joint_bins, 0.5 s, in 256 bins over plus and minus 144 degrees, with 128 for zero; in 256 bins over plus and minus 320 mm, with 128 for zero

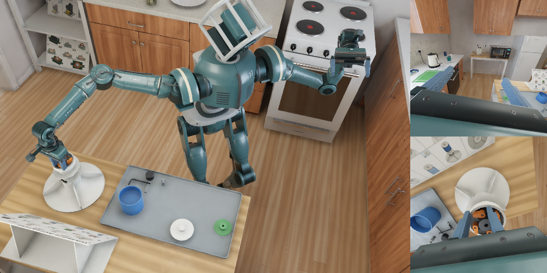R joints 60 120 -87 64 -66 77 -8, 64 -766 212, 0 1 -100, -78 -63 0, 36. L joints 39 56 33 121 -80 82 -6, 376 329 578, 78 -62 -7, -62 -76 -17, 110. Torso joints 398. Base. Camera 1063 -642 1394, -58 31 -76, 43 90 4

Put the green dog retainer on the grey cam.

126 131 134 135 127 129 129 84 128 128 128 128 128 128 128 255 128 128 128 128
